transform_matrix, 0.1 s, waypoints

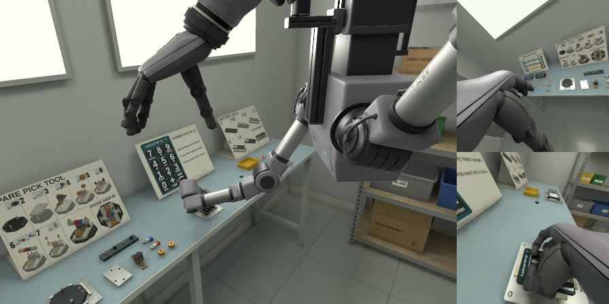R 508 -372 20, 29 -31 -90, -72 -70 1, 8, tips 17 31 105, 22 64 109, 5 44 74, -11 40 66, -27 38 59. L 412 317 631, 0 0 -100, -100 0 0, 96, tips 15 12 123, 26 -105 124, 5 -106 125, -16 -106 122, -40 -102 103. Base. Camera 306 742 759, 5 -92 -39, -100 -4 -3
right matrix: 0.633 -0.718 0.288 0.508 -0.646 -0.696 -0.313 -0.372 0.425 0.012 -0.905 0.020; gripper: 0.008; thumb: 0.017 0.031 0.105; index: 0.022 0.064 0.109; middle: 0.005 0.044 0.074; ring: -0.011 0.040 0.066; little: -0.027 0.038 0.059
left matrix: 0.000 -1.000 0.001 0.412 -1.000 0.000 0.000 0.317 0.000 -0.001 -1.000 0.631; gripper: 0.096; thumb: 0.015 0.012 0.123; index: 0.026 -0.105 0.124; middle: 0.005 -0.106 0.125; ring: -0.016 -0.106 0.122; little: -0.040 -0.102 0.103
base: 0.000 0.000 0.000

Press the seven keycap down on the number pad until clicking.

right matrix: 0.644 -0.714 0.275 0.505 -0.644 -0.700 -0.307 -0.373 0.412 0.020 -0.911 0.012; gripper: 0.013; thumb: 0.014 0.026 0.110; index: 0.022 0.065 0.109; middle: 0.005 0.044 0.073
left matrix: 0.000 -1.000 0.000 0.411 -1.000 0.000 0.000 0.317 0.000 0.000 -1.000 0.631
base: 0.000 -0.001 -0.001
